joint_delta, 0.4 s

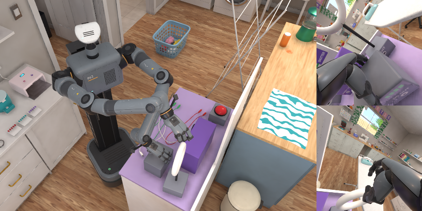R joints 100 14 -49 37 -131 68 -140, 737 129 1332, 22 11 -97, 97 6 23, 16, tips 17 24 108, 26 69 109, 6 44 75, -13 40 67. L joints 89 32 -104 79 -122 77 -83, 591 90 964, -6 25 -97, -90 -42 -6, 96, tips 16 26 116, 30 -114 119, 6 -111 122, -18 -110 120. Torso joints 783. Base. Camera 1238 -350 2421, -52 35 -78, 55 83 1

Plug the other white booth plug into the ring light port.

R496510498522500508509501t500500500i500500500m500500500r500500500 L500484504516518549551500t500494503i499513504m500506501r500505502 B500500500
